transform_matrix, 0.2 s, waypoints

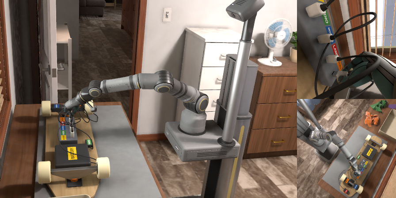R 678 -98 93, 2 -54 -84, 100 3 1, 3, tips 13 28 104, 13 50 105, 5 38 53. Base. Camera 768 1495 842, -27 -88 -38, -96 26 8
matrix: -0.015 1.000 0.024 0.678 0.839 0.026 -0.543 -0.098 -0.544 0.012 -0.839 0.093; gripper: 0.003; thumb: 0.013 0.028 0.104; index: 0.013 0.050 0.105; middle: 0.005 0.038 0.053
base: 0.000 0.000 0.000

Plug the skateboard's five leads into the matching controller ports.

matrix: -0.015 1.000 0.024 0.679 0.839 0.025 -0.543 -0.099 -0.544 0.012 -0.839 0.097; gripper: 0.000; thumb: 0.015 0.044 0.098; index: 0.016 0.033 0.098
